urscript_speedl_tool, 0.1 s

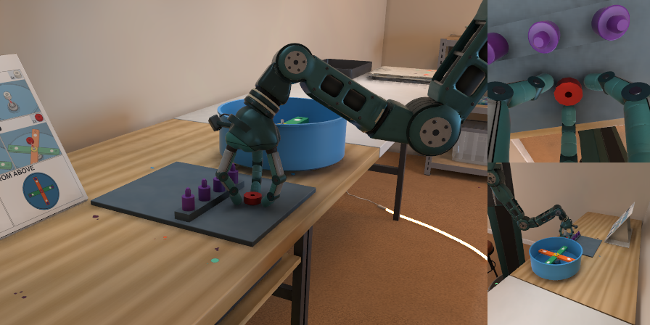R 19 342 858, 0 100 0, 94 -1 35, 42, tips 0 -30 153, 26 15 153, -25 15 152. Base. Camera 370, 0 31 95, 100 -1 0

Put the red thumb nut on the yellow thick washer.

speedl(in_tool([0.000, 0.000, 0.000, 0.00, 0.00, 0.00]), a=5)
rq_move(201)
set_thumb([0.000, 0.000, 0.000])
set_index([0.000, 0.000, 0.000])
set_middle([0.000, 0.000, 0.000])
set_base([0.000, 0.000, 0.00])
